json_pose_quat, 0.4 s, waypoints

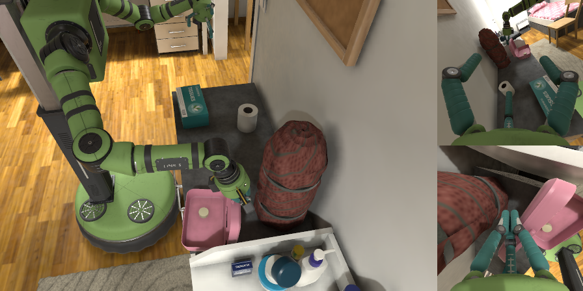R 509 -563 122, 36 -9 -93, -66 -73 -19, 5. L 490 118 307, -10 -99 -7, -99 10 5, 102. Camera 353 -995 895, 11 65 -76, 99 -17 0
{"right": {"position": [0.509, -0.563, 0.122], "rotation": [0.025, -0.909, 0.369, -0.190], "gripper": 0.005}, "left": {"position": [0.490, 0.118, 0.307], "rotation": [0.517, 0.502, -0.532, 0.445], "gripper": 0.102}}

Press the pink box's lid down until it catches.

{"right": {"position": [0.460, -0.551, 0.131], "rotation": [0.025, -0.892, 0.411, -0.186], "gripper": 0.007}}
